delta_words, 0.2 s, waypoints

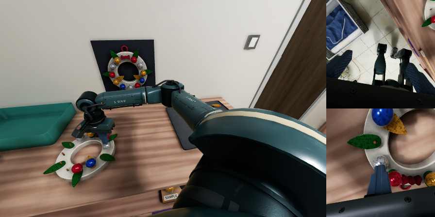R -264 429 355, 0 100 0, -100 0 4, 0. L -387 158 -33, 0 100 0, 64 0 77, 110. Base. Head -50 35. Camera 504, 0 57 82, 100 0 0

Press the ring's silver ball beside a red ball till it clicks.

R down 3 tipaway 0
